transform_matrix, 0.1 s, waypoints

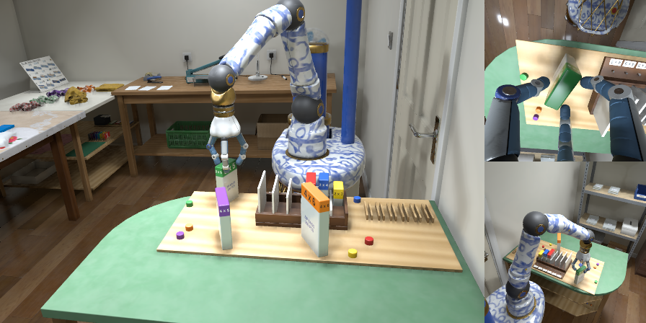R 392 -221 136, 0 0 -100, 38 92 -1, 55, tips 0 -36 147, 31 17 147, -31 18 147. Base. Camera 1473 51 596, -91 -19 -38, -18 98 -5
matrix: -0.923 0.384 -0.005 0.392 0.384 0.923 -0.005 -0.221 0.003 -0.006 -1.000 0.136; gripper: 0.055; thumb: 0.000 -0.036 0.147; index: 0.031 0.017 0.147; middle: -0.031 0.018 0.147
base: 0.000 0.000 0.000

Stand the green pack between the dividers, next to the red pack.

matrix: -0.923 0.384 -0.003 0.392 0.384 0.923 -0.006 -0.221 0.001 -0.007 -1.000 0.130; gripper: 0.053; thumb: 0.000 -0.034 0.147; index: 0.029 0.017 0.147; middle: -0.030 0.017 0.147
base: 0.001 0.000 0.000
